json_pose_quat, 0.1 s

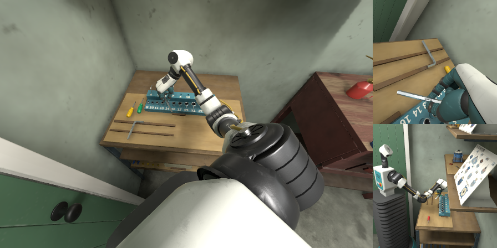R 500 -325 132, 5 1 -100, 30 95 3, 0, tips 15 37 124, 17 56 126, 7 45 63, -10 43 57, -22 42 51. Base. Head -43 55. Camera 45 -54 658, 42 -38 -82, -68 -74 0
{"arm": {"position": [0.500, -0.325, 0.132], "rotation": [0.023, 0.151, 0.988, 0.010], "gripper": 0.000, "thumb": [0.015, 0.037, 0.124], "index": [0.017, 0.056, 0.126], "middle": [0.007, 0.045, 0.063], "ring": [-0.010, 0.043, 0.057], "little": [-0.022, 0.042, 0.051]}, "base": [0.000, 0.000, 0.000], "head": [-0.745, 0.966]}

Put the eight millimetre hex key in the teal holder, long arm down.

{"arm": {"position": [0.508, -0.350, 0.141], "rotation": [0.079, 0.094, 0.992, 0.016], "thumb": [0.018, 0.047, 0.121], "index": [0.018, 0.047, 0.123], "middle": [0.007, 0.045, 0.062], "ring": [-0.010, 0.043, 0.056]}, "head": [-0.744, 0.964]}
